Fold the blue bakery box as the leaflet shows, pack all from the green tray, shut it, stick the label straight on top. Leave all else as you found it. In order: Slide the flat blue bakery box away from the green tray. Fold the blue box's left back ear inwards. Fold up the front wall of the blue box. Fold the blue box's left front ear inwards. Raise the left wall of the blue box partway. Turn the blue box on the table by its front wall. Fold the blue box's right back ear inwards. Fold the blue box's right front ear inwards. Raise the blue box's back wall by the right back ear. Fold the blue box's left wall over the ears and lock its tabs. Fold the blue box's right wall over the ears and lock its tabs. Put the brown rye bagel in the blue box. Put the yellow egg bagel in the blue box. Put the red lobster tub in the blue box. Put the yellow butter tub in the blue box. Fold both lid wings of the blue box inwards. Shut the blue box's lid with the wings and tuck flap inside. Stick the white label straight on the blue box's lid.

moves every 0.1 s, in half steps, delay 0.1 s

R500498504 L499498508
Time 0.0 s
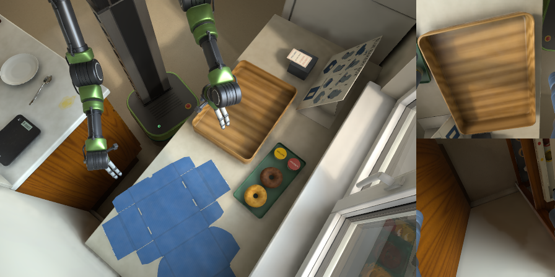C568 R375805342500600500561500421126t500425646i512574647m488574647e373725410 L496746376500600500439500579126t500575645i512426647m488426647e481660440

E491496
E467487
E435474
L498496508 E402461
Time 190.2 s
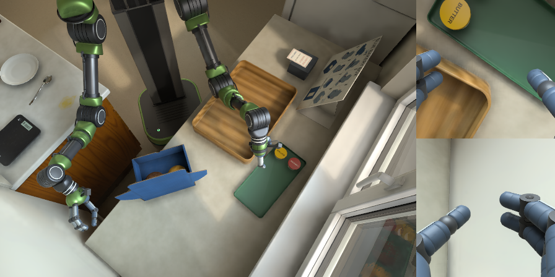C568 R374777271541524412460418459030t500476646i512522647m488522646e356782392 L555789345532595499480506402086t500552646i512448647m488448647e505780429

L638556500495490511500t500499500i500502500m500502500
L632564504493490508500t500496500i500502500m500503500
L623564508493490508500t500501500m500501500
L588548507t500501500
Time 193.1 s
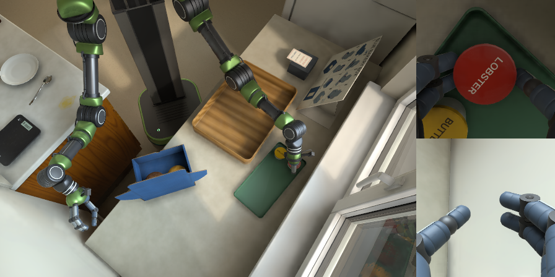C568 R374777271541524412460418459030t500476646i512522647m488522646e356782392 L591822345524597497488500401052t500536646i512465647m488468647e525767432

Lt500490498i500505499m500503499
Lt500492498i500506499m500504499
Lt500494499m500506499
hold
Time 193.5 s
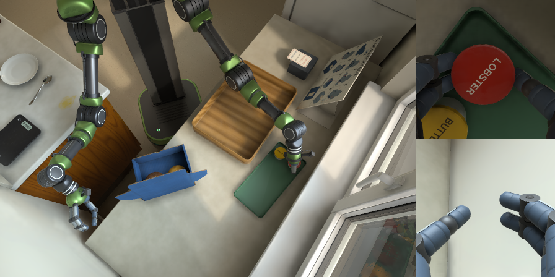C568 R374777271541524412460418459030t500476646i512522647m488522646e356782392 L591822345524597497488500401049t500532645i512465646m488467646e525767432

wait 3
L498496501
hold
hold
L497452503
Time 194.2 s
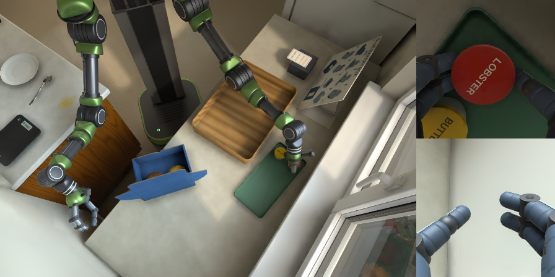C568 R374777271541524412460418459030t500476646i512522647m488522646e356782392 L591822345524597497488500401049t500532645i512465646m488467646e525766431

L495408503
L489376503500502500500
L474374503500506500500
L441394503500512500500
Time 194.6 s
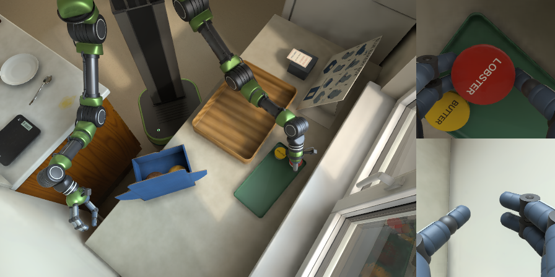C568 R374777271541524412460418459030t500476646i512522647m488522646e356782392 L591811345524597496487500401049t500532645i512465646m488467646e525766431

L408418502500520500500
L379448501502526501500
L364466501502530501500
L357478503502532501500
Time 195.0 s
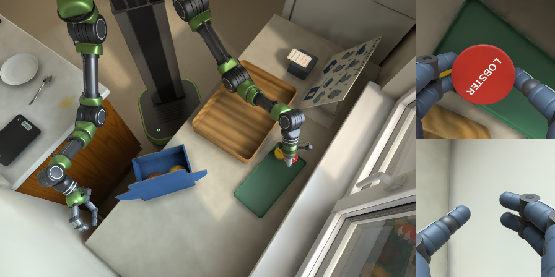C568 R374777271541524412460418459030t500476646i512522647m488522646e356782392 L578796345524597494478499402049t500532645i512465646m488467646e520771431

L355484503502532501500
L355484503500532500500
L353484502500532500500
L355482503500532500500
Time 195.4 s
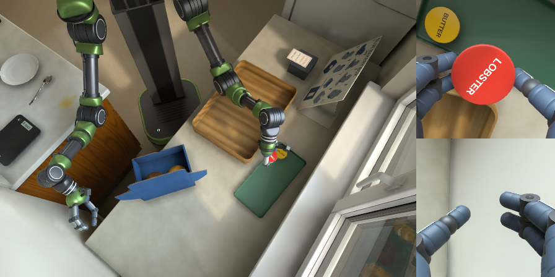C568 R374777271541524412460418459030t500476646i512522647m488522646e356782392 L555793345523597490461500408049t500532645i512465646m488467646e510779432

L355482503501532502500
L355482503501532502500
L356482501501532502500
L358482501502532501500
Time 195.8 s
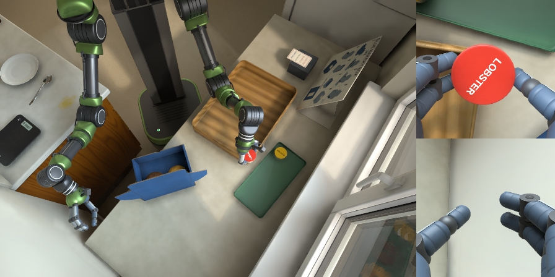C568 R374777271541524412460418459030t500476646i512522647m488522646e356782392 L531790344521597486445500417049t500532645i512465646m488467646e500785432

L358482501500532500500
L357484503500532500500
L357486503499532502500
L358488501499532502500
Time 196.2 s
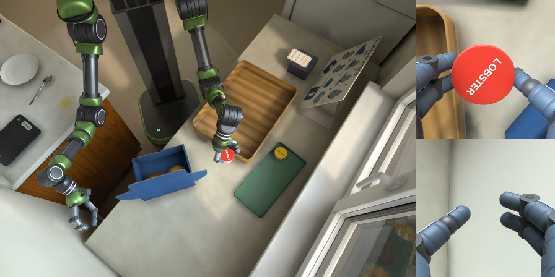C568 R374777271541524412460418459030t500476646i512522647m488522646e356782392 L507787344518597483431500428049t500532645i512465646m488467646e491787431

L358490501501532502500
L357494503502532501500
L357496503500532500500
L357502503500532500500
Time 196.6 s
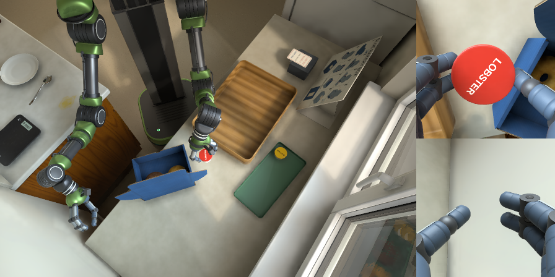C568 R374777271541524412460418459030t500476646i512522647m488522646e356782392 L484786344514597481419500442049t500532645i512465646m488467646e481788430

L358506501499532502500
L358510501499532502500
L360514502499532502500
L359520504499532502500
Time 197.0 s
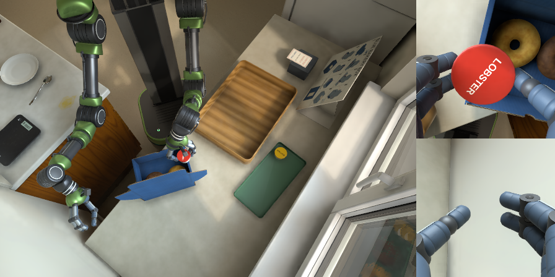C568 R374777271541524412460418459030t500476646i512522647m488522646e356782392 L460787344511597478409500458049t500532645i512465646m488467646e471788429

L361526502500532500500
L363532503500532500500
L370542503499530502500
L395562502499524502500
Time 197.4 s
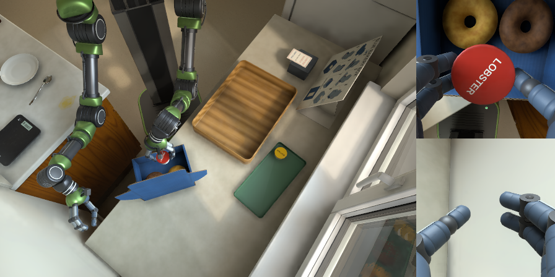C568 R374777271541524412460418459030t500476646i512522647m488522646e356782392 L436791343507597477403501475049t500532645i512465646m488467646e461788430

L426584503499516502500
L460606503
L482616503
L497606503
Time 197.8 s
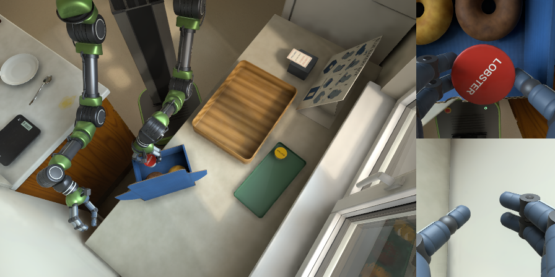C568 R374777271541524412460418459030t500476646i512522647m488522646e356782392 L422804343504597477401500485049t500532645i512465646m488467646e456790433

L501586502
L503560497
L505538491
L507522492
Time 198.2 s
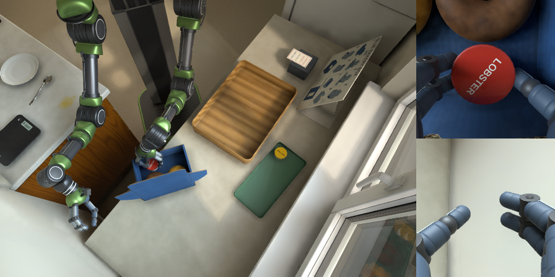C568 R374777271541524412460418459030t500476646i512522647m488522646e356782392 L421819343503597476401500486049t500532645i512465646m488467646e457794438

hold
hold
hold
hold
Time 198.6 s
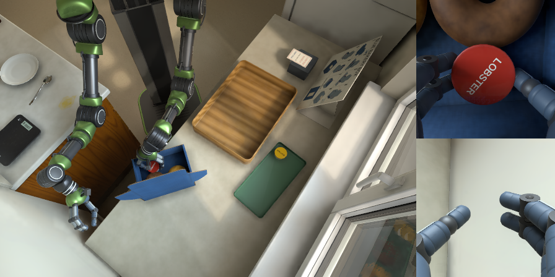C568 R374777271541524412460418459030t500476646i512522647m488522646e356782392 L422822342503597476401500486049t500532645i512465646m488467646e458794438

hold
hold
hold
L503498503
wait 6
Lt500498500i500503500m500503500
Lt500501500i500501500m500500501
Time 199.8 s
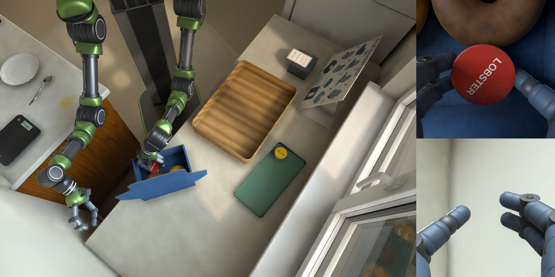C568 R374777271541524412460418459030t500476646i512522647m488522646e356782392 L422822342503597476401500486049t500532645i512465646m488467646e458794438

Lt500501500i500498500m500498500
Lt500502500i500497500m500497500
Lt500503500i500496500m500496500
Lt500509500i500492500m500493500
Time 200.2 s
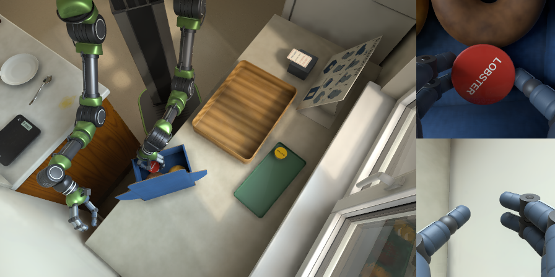C568 R374777271541524412460418459030t500476646i512522647m488522646e356782392 L422822342503597476401500486053t500534645i512463646m488465647e458794438

Li500494500
Li500497500
hold
hold
L501474502
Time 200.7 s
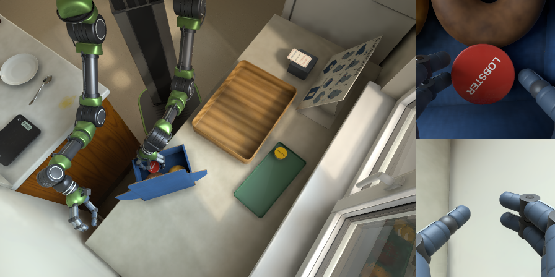C568 R374777271541524412460418459030t500476646i512522647m488522646e356782392 L422822342503597476401500486067t500543645i512457646m488459647e458794438

L501430502
L502388501
L504366501
L524374505500496500500t500501500m500499500
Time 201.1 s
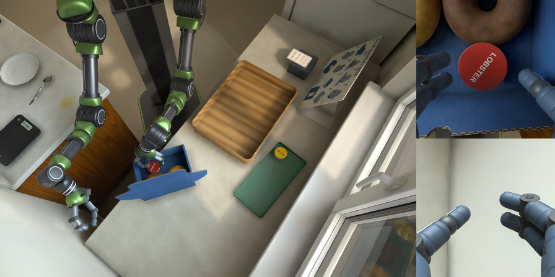C568 R374777271541524412460418459030t500476646i512522647m488522646e356782392 L422811342503597476401500486067t500543645i512458646m488459647e457792436

L556398508502490501500
L592426513502482501500i500499500m500498500
L620448517504478501500
L637462518504474501500t500501500
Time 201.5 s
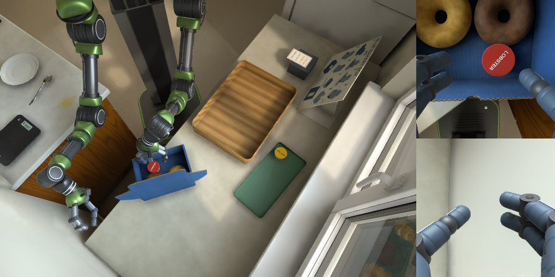C568 R374777271541524412460418459030t500476646i512522647m488522646e356782392 L432795343504597477402500480069t500543645i512457646m488458647e459788431

L642470520503472503500
L645474518503472503500t500502500i500499500m500499500
L647476519502472501500
L647478519502470501500i500498500m500498500
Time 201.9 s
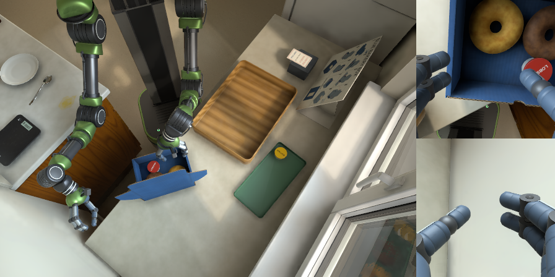C568 R374777271541524412460418459030t500476646i512522647m488522646e356782392 L455790345506598479406498465071t500545645i512457646m488457647e469789431

L647480519502470501500
L647484519504470501500t500501500
L649488519504472501500m500499500
L649490519504472501500t500502500i500499500m500499500
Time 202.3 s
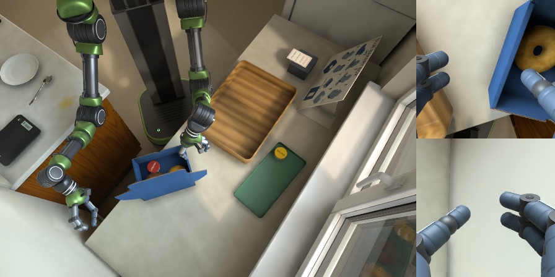C568 R374777271541524412460418459030t500476646i512522647m488522646e356782392 L479787348509598482414498449073t500546645i512455646m488455647e480790431

L649494519504470501500
L649498519502470501500i500498500m500498500
L649502519501470502500
L649508519501472502500t500501500i500498500m500498500
